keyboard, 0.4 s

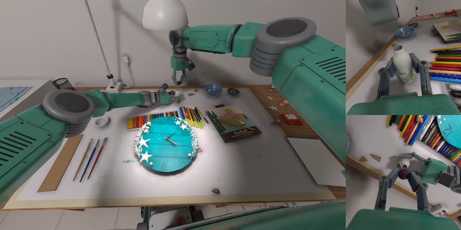R 32 353 562, 0 100 0, -89 0 -45, 24. L 39 445 564, 88 23 42, 43 0 -90, 27. Base. Head -10 48. Camera 496, 0 74 67, 100 0 0

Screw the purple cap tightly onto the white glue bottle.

R> a2 f16 w1 x23 L> x27
